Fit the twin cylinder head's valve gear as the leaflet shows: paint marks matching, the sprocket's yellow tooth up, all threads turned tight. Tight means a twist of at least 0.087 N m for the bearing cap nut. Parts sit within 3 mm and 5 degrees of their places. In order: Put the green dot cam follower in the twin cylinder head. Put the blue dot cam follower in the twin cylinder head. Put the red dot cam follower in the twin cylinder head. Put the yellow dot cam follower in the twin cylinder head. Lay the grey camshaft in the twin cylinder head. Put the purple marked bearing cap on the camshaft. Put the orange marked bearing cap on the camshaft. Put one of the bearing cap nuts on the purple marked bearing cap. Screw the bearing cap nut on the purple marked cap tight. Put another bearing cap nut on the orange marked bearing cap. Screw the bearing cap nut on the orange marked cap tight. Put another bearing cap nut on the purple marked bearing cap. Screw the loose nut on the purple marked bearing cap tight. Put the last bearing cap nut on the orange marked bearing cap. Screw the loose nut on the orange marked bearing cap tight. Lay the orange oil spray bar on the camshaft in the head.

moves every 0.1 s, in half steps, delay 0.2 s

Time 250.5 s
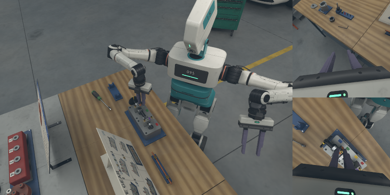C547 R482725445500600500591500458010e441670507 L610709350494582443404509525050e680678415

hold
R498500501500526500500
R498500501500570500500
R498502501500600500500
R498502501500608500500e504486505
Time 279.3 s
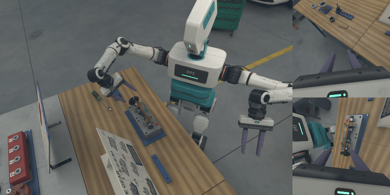C547 R467698438549583526427556460080e455649492 L610709350494582443404509525050e680678415

hold
hold
hold
hold
hold
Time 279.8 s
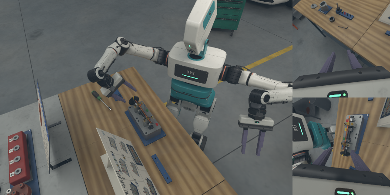C547 R467698438549583526427556460080e455649492 L610709350494582443404509525050e680678415

done
